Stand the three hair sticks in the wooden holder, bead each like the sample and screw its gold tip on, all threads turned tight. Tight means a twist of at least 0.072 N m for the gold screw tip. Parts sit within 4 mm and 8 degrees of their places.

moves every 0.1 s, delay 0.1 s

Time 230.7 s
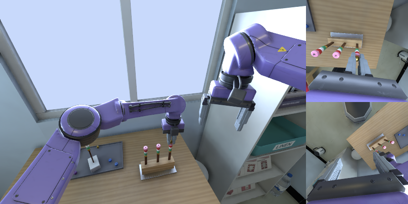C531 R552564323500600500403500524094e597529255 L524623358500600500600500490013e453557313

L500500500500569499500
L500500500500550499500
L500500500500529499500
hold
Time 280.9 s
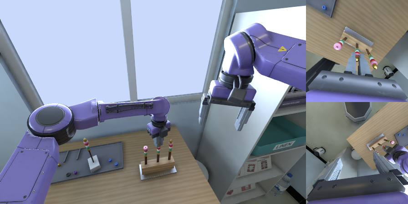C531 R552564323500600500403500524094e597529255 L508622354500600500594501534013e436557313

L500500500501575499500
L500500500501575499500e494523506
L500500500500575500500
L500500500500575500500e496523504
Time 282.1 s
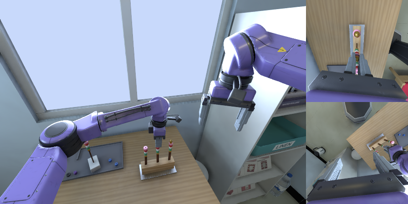C531 R552564323500600500403500524094e597529255 L508623355500600500503500400013e433573317

L500500500500500500500
L500500500500499500510
L500500500500497500508
L500500500500484500500
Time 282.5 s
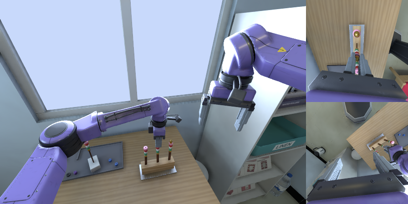C531 R552564323500600500403500524094e597529255 L508623355500600500503500400021e433573317

L500500500500463500500
L500499500500444500500e501484498
L500499499500433500500
L500499499500428500500
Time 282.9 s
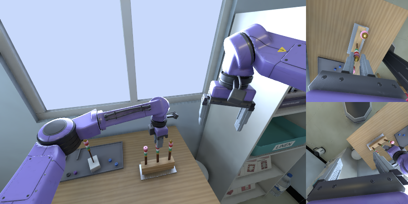C531 R552564323500600500403500524094e597529255 L508622355500600500558500418021e433568316

L500500500500427500500e502480496
L500500500500426500500
L500500500500426500500e504482496
L500499500499425500500
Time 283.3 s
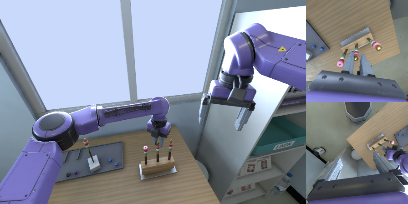C531 R552564323500600500403500524094e597529255 L508622354500600500597500475021e434561315

L500499500500425500500
L500499500500425500500e506479494
L500500500500426500500
L500500500500426500500
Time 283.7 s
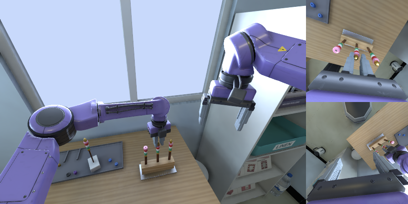C531 R552564323500600500403500524094e597529255 L508622355500600500585500553021e436555313

L500500500500426499500e509478492
L500499500500426500500
L500499500500426500500e510480491
L500499500499426500500
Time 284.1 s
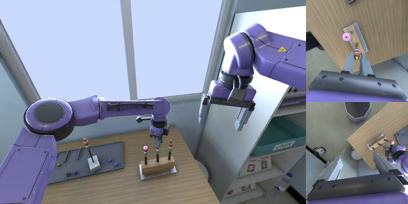C531 R552564323500600500403500524094e597529255 L508623354500600500520500598021e439548310

L500499500499426499500
L500500500499426499500e515480489
L500500500500426500500
L500500500500426500500e518481488
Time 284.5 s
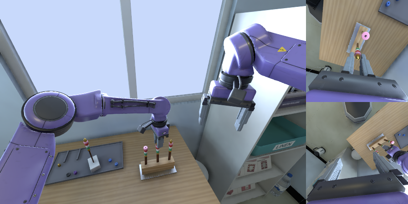C531 R552564323500600500403500524094e597529255 L508623355500600500443500582021e444541307

L501499500500426500500
L500499499500426500500
L500499499499426500500e521484485
L500500500499426500500
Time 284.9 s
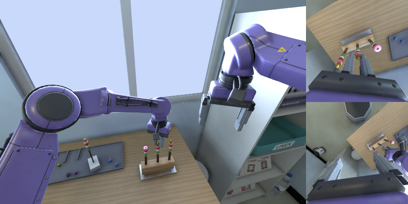C531 R552564323500600500403500524094e597529255 L508623354500600500401500515021e450536302

L500500500500425500500
L500500500500425500500e524488485
L500499500500426500500
L500499500500438500500
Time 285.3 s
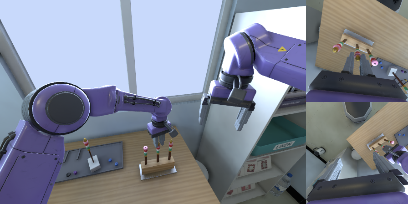C531 R552564323500600500403500524094e597529255 L508623354500600500421500438021e458532297

L500499500500460500500
L500500500500480500500
hold
L500500500500498500479
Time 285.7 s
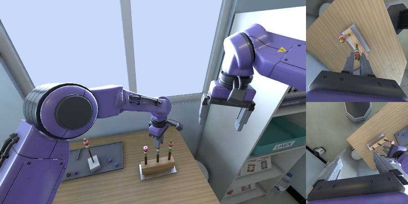C531 R552564323500600500403500524094e597529255 L508623354500600500448500415021e462530295

L500500500500500500500
hold
hold
L500500500500513500500
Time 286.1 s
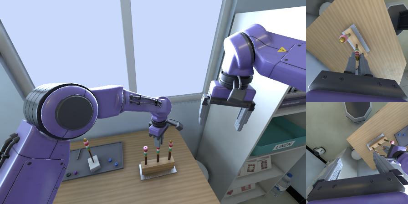C531 R552564323500600500403500524094e597529255 L508623355500600500448500415014e462530295

L499500500500534500500
L499500500500555500500e479507513
L500500500500567500500
L500500500500572500500
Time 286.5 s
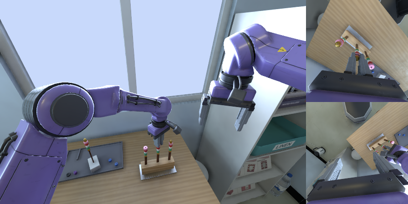C531 R552564323500600500403500524094e597529255 L508623354500600500415500447013e457532298

L500500500500574500500e474514516
L500500500501574499500
L500500500501575499500
L500500501500574499500e477518515
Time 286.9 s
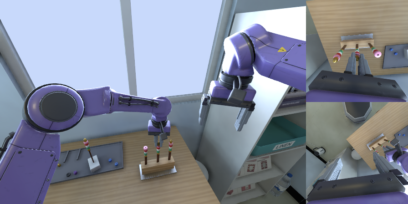C531 R552564323500600500403500524094e597529255 L508623354500600500403500525013e449536303

L500500501500574500500
L500500501500574500500e480522514
L500500500501575500500
L500500500501575500500
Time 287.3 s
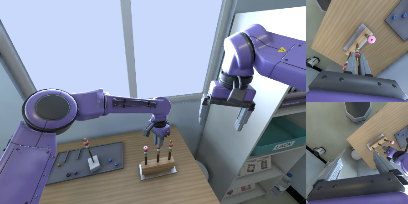C531 R552564323500600500403500524094e597529255 L508622355500600500452500588013e443543307

L500500500501575500500e484522512
L500500500500574500500
L500500500500574500500
L500500500500574500500e488523509
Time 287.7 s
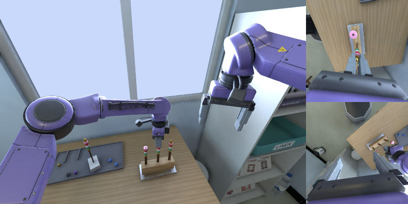C531 R552564323500600500403500524094e597529255 L508623354500600500530500595013e439549311

L500500500501575500500
L500500500501575500500
L499500500501575500500e491523507
L500500500500575500500
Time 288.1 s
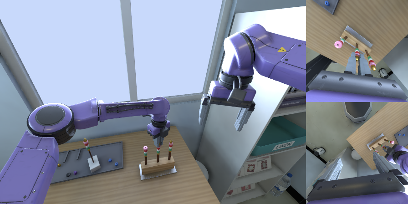C531 R552564323500600500403500524094e597529255 L508623355500600500590500543013e436556313

L500500499500574500500
L500500499500575500500e494522505
L500500499500575500500
L500500499500563500500
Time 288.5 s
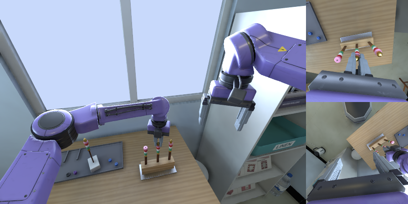C531 R552564323500600500403500524094e597529255 L508622355500600500593500464013e434563315

L500500499500541500500
L500500499
L500500499500508500500
hold
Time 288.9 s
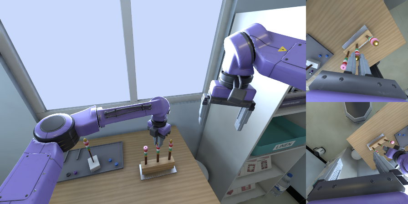C531 R552564323500600500403500524094e597529255 L508622355500600500576500435014e433565315

hold
hold
L500500499500523500500e499510502
L500500499500546500500
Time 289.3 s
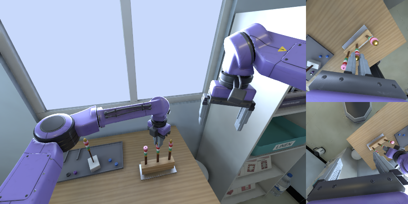C531 R552564323500600500403500524094e597529255 L508622355500600500573500431014e433566315

L500500499500566500500
L500500500500569500500e500519503
L500500500500552500500
hold
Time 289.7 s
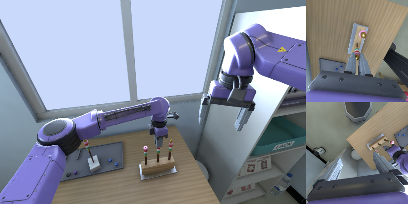C531 R552564323500600500403500524094e597529255 L508622355500600500514500401014e433571316

L500500500500513500500
hold
hold
hold
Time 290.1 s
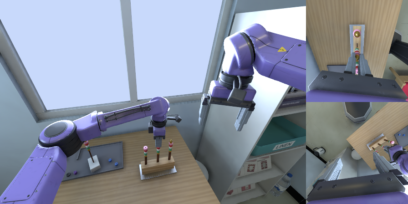C531 R552564323500600500403500524094e597529255 L508622355500600500503500400014e433572316

hold
L500500499500501500510
hold
hold
hold
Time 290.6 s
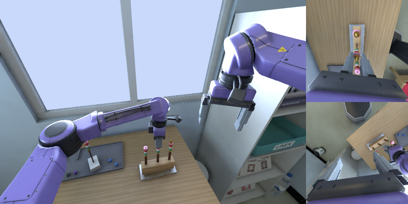C531 R552564323500600500403500524094e597529255 L508623354500600500502500400024e433572317

L500496500
L500490500
L494480498499497500500
L483470494499492500500
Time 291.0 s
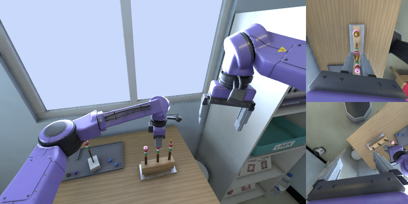C531 R552564323500600500403500524094e597529255 L507619354500600500503500400024e433571316

L465468491498486501500e470482491
L447472491498481501500e455484486
L433481494497477502500e447490482
L425489498497476502500
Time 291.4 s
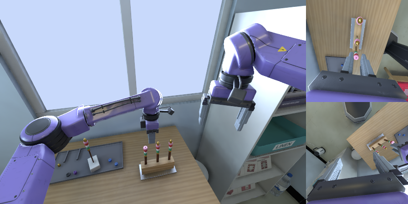C531 R552564323500600500403499524094e597529255 L494611352499600499520499402024e421565313

L423495503497476503500
L422499506497477503500
L422502509497478503500
L422504511497479502500
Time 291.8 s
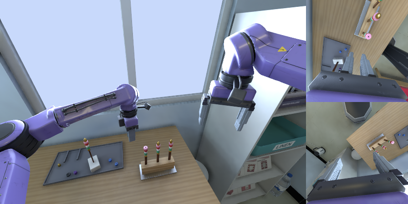C531 R552564323500600500403500524094e597529255 L470610353498600495544497410024e405565305

L422505512497480502500e464510476
L423506513497480502500
L423507514497480502500
L423507514498480502500
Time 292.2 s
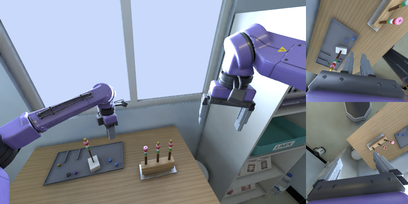C531 R552564323500600500403500524094e597529255 L446612358498600492563495422024e395568297

L424507514498480502500
L424506513498480502500
L424507513498480503500
L424507513498480503500
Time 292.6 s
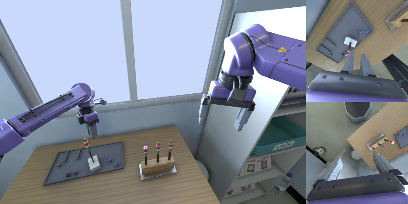C531 R552564323500600500403500524094e597529255 L419614362498599489580494440024e389569292

L424507513498480503500e495507496
L424507514498480502500
L425510512498479502500
L425515511498478502500
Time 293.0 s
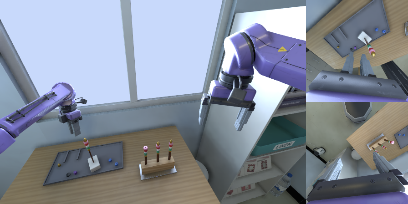C531 R552564323500600500403500524094e597529255 L398616366499599486590495457024e388571291

L429524507497477503500
L434533503497475503500
L443543497497474503500
L454553492498474503500
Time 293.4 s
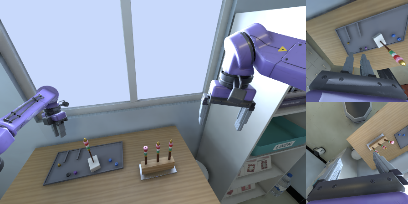C531 R552564323500600500403500524094e597529255 L375627367502598482599495486024e391573295

L465562486498475503500
L477568482498476503500
L487569479498478503500
L495567479499481503500
